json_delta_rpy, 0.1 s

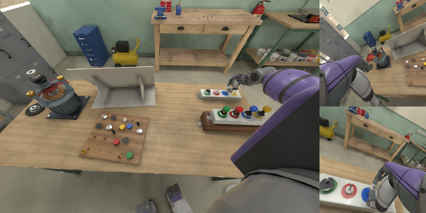R 429 -644 80, 11 12 -99, 75 -66 0, 8, tips 17 30 107, 18 62 108, 6 45 64, -10 42 58. L 339 382 429, 0 0 -100, -100 0 0, 96, tips 15 12 123, 21 -106 124, 4 -106 125, -12 -107 122. Base. Head -24 53. Camera 146 -30 567, 55 -25 -80, -41 -91 0

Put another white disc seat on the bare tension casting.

{"right": {"position": {"x": 0.0, "y": 0.0, "z": -0.9}, "grip": 0.00}}
